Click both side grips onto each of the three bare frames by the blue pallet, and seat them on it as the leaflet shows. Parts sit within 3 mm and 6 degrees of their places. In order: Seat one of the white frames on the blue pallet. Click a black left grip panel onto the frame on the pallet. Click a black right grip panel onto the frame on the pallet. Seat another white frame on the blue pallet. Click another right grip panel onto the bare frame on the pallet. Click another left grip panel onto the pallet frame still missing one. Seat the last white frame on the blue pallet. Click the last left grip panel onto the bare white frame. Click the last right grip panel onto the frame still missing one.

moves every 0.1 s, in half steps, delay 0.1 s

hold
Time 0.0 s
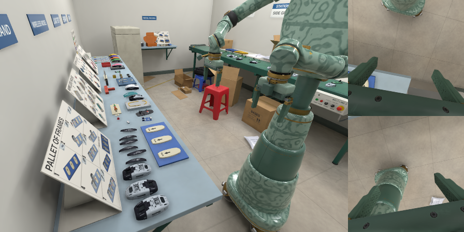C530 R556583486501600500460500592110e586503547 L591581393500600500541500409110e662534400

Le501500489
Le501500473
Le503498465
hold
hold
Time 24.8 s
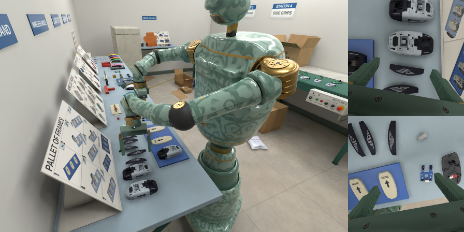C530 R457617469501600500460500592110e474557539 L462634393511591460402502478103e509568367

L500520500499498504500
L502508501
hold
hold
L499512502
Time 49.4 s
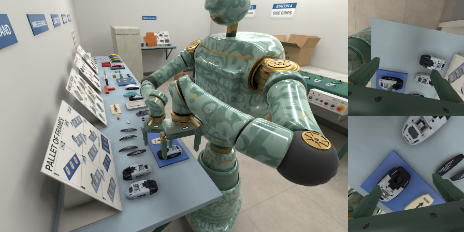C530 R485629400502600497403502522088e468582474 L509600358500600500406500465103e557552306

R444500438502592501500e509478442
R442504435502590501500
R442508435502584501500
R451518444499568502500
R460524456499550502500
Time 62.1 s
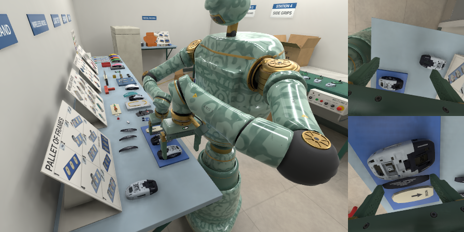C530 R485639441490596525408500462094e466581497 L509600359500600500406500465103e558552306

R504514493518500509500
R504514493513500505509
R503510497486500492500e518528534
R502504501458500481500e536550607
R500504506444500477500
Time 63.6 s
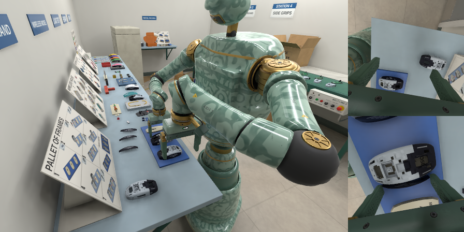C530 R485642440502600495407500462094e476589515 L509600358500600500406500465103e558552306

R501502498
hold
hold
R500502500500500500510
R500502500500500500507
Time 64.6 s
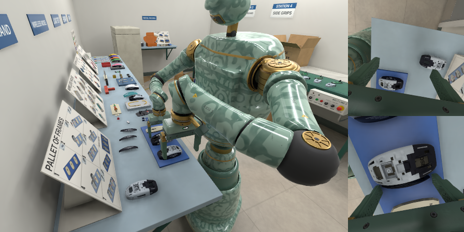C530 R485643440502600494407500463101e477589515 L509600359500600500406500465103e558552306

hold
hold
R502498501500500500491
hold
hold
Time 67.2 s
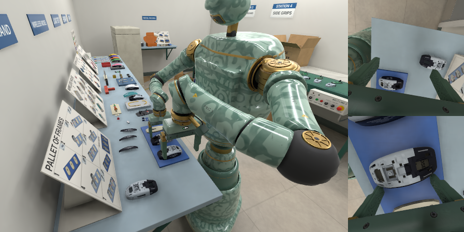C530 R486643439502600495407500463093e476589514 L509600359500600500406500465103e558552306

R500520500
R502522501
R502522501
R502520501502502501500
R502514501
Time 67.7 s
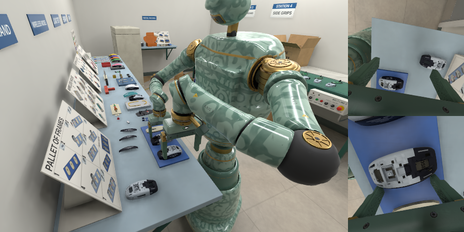C530 R486643439502600494407500462093e476590514 L509600359500600500406500465103e558552306

R502506501
R502500501
R502494501
hold
hold
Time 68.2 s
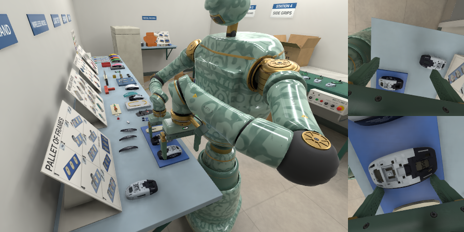C530 R486643439502600495407500463093e476589514 L509600358500600500406500465103e558552306

hold
R500502500
R500504500500500500510
R500504500
hold
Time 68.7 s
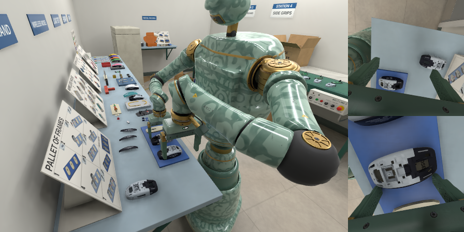C530 R486643439502600495407500463103e476589514 L509600358500600500406500465103e558552306

hold
R500496500
R500480500
R499458502
R494434507500504500500
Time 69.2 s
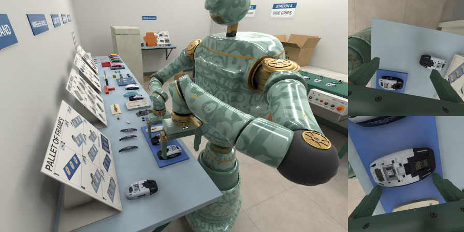C530 R486641439502600495407500463103e475589513 L509600359500600500406500465103e558552306

R485418511502508501500
R472410520504512501500e465440507
R462404527504516501500e467430516
R455406530504518501500e472424522
R457418530504518499500e479428524
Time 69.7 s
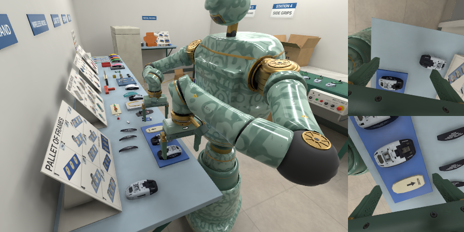C530 R478617444500600497404500473103e467574516 L509600358500600500406500465103e558552306

R462430525504516499500e487440519
R470444521504512501500
R477458517
R482470512502504501500
R490484506
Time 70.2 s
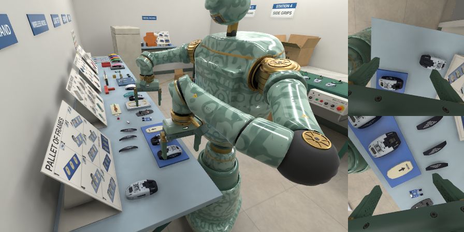C530 R470601450500600500401500484103e463559521 L509600358500600500406500465103e558552306

hold
hold
hold
B500498500
B499490500
B498480500
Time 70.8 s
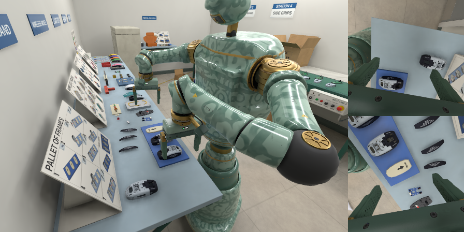C530 R469600450500600500401500485103e463557522 L508600359500600500406500465103e558552306

B498470499
B497461499
R499500504 B497456499
B496452499
B496451499
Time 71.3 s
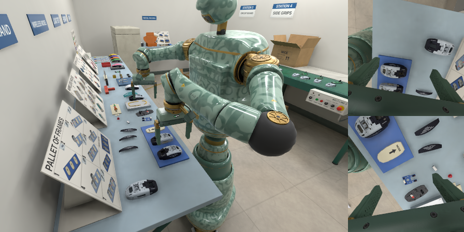C530 R463600467500600500401500485103e457557539 L502600376500600500406500465103e551552323

B496451499
B497455498
B497460499
B497467499
B498477499
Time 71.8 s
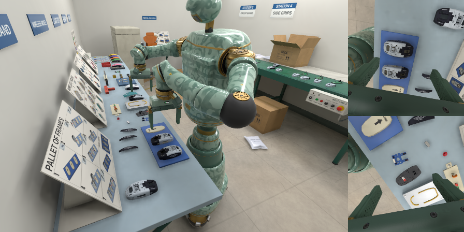C530 R454600494500600500401500485103e450557564 L493600402500600500406500466103e542552348

B499488500
hold
hold
hold
hold
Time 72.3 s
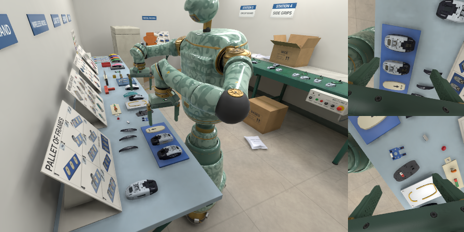C530 R453600498500600500401500485103e448557570 L492600406500600500406500466103e540552354

hold
hold
hold
L484510504496500499500
L465522508492500498500
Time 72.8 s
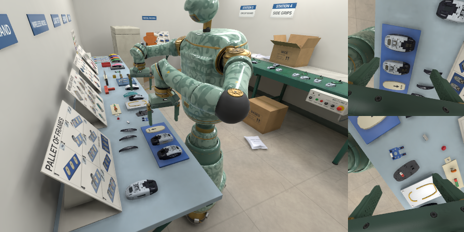C530 R453600498500600500401500485103e448557570 L491600406500600500406500466103e540552354

L446534509489500495500
L431544511485500494500
L420552515479500493500
L412556515475500494500
L410556514473500493500
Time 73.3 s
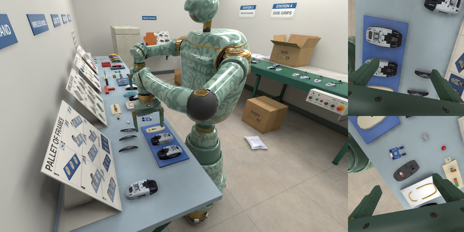C530 R453600498500600500401500485103e448557570 L476610409506599488406501466103e522557363

L414558513473500493500
L420560513475500494500
L431560511479500495500e448542590
L446558509484500496500
L463554507488500499500
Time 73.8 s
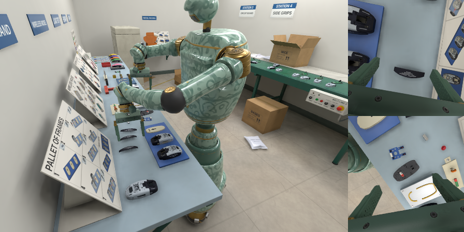C530 R453600498500600500401500485103e448557569 L452629413515592464406501465103e502564387

L481544503
L493534502
L500518500
hold
L500500500
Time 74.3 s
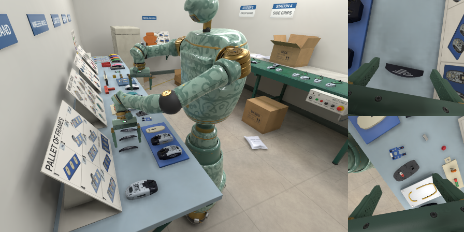C530 R453600498500600500401500485103e448557570 L448638413515591460406500465103e499571397

hold
hold
L500510502
L497522503
L497530503
L497530503500500500500
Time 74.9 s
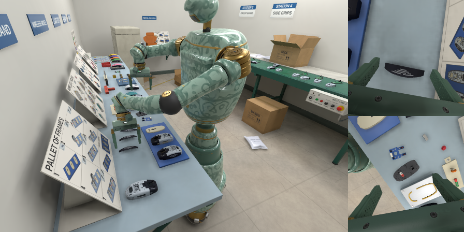C530 R453600498500600500401500486103e448557570 L448641414515591460406500465103e499572399

L500526502
L500516500
L500508500
hold
hold
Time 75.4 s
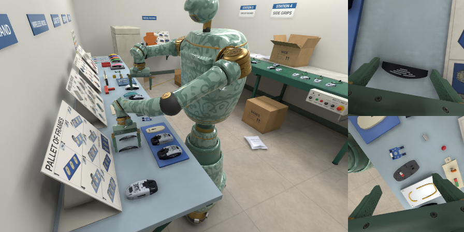C530 R453600498500600500401500485103e448557570 L447646414515591460406500465103e499575402

hold
hold
L500502500500500500489
hold
hold
hold
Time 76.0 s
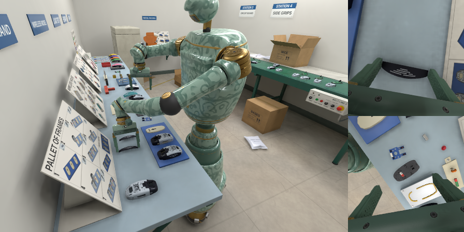C530 R453600498500600500401500485103e448557570 L447646414515591460406501465093e499575402

L502498500
L502490500
L500476498
L502462499
L502466500
hold
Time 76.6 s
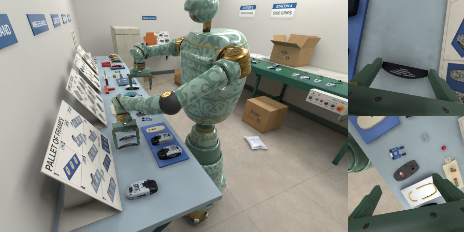C530 R453600498500600500401500485103e448557570 L447640414515591461406500465094e499573400

L500496500
hold
hold
hold
L504478501
L512458503
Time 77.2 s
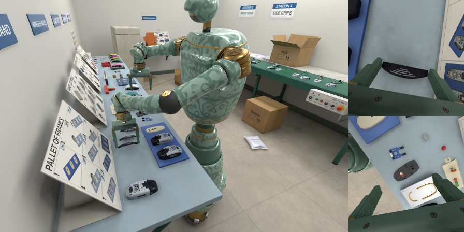C530 R453600498500600500401500485103e448557570 L447639414515591461406501465094e499572399

L542452506503498503500
L576456509507496504500
L605472510513494505500
L622486514517494504500
L626500517517492504500
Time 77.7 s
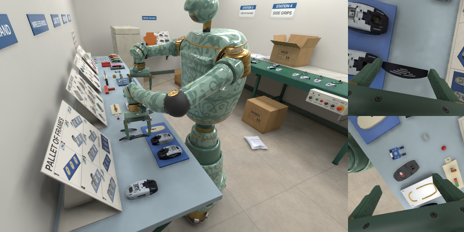C530 R453600498500600500401500485103e448557570 L465628417511594468407498463094e505566384

L620510516517492504500e567516440
L604520514514494501500e563526456
L582526510510496501500
L548534508506498500500
L522534503
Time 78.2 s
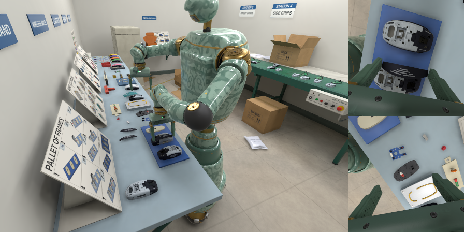C530 R453600498500600500401500485103e448557570 L492632420509598480409499458094e521570369

L508522502
hold
L500500500
hold
hold
L497504505496500499500
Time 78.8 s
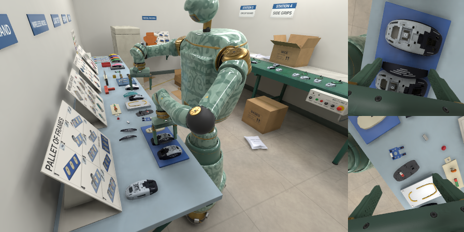C530 R453600498500600500401500485103e448557570 L494637420509598481409500458094e524573369

L494508509490500498500
L493512511483500494500
L496514509480500491500
L498514508482500491496
L498514508489500495509
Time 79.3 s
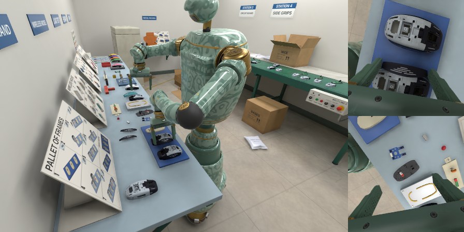C530 R453600498500600500401500485103e448557570 L492640423514594468409500458094e516573375

L501510504515500506500
L504506501541500517500
L505504497556500524500
L503502497555500526500
L501498496534500519500
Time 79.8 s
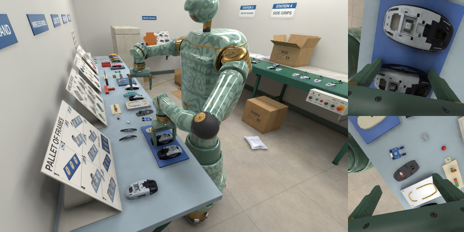C530 R453600498500600500401500485103e448557570 L493642423503600496409501458094e528578369

L499498498
hold
hold
L500498500491500496507
L500498500482498491500e465504518
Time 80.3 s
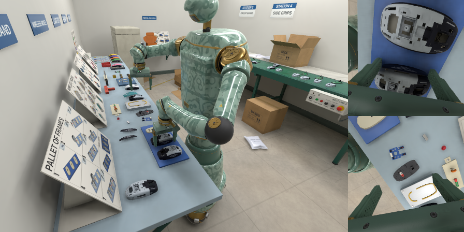C530 R453600498500600500401500485103e448557570 L492642423498600504409500458094e538579364

L498500500
L500502502
L502502500
L502502500500500500510
L502502500498500500507
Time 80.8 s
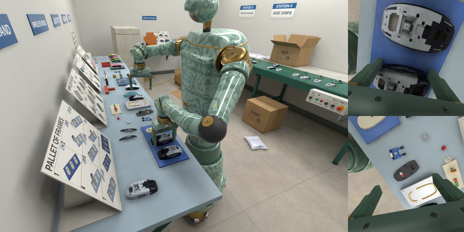C530 R453600498500600500401500485103e448557570 L492642423502600497410500457094e534580367

hold
L500498500
L500498500502500500500
L500500498509498504500
L502502499516498508500
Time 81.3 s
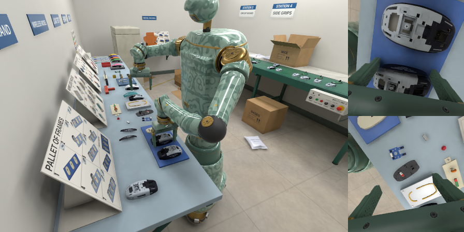C530 R453600498500600500401500485103e448557570 L492642423501600498410500457100e534580367

hold
L502500500503500503500
hold
L500500500
L500500498500498500491
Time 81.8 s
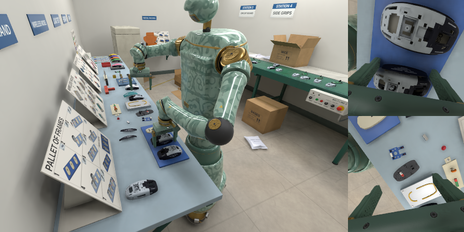C530 R453600498500600500401500486103e448557570 L492642423498600504410500456100e539581365

hold
L500500500500500500500
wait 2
L501498502
L501498504
L499498506
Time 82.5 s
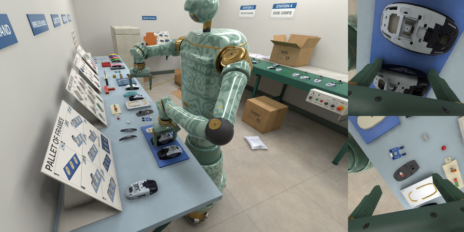C530 R453600498500600500401500485103e448557570 L492642423498600504410500456094e539581365

L499498506
L499500506
L498500508
hold
L499500504
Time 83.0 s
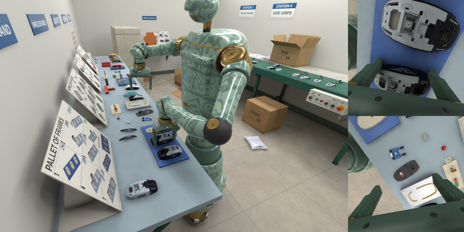C530 R453600498500600500401500485103e448557570 L492642424498600504410500456094e538581365

hold
hold
L500504502502500500490
L500506502
L500512502
L500516500
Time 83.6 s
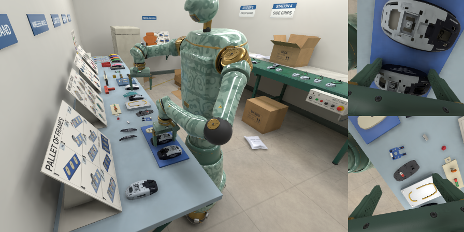C530 R453600498500600500401500485103e448557570 L492642424497600505410500457093e538581365

L500518500
L500520500
L500522500
L500520500
L500512500
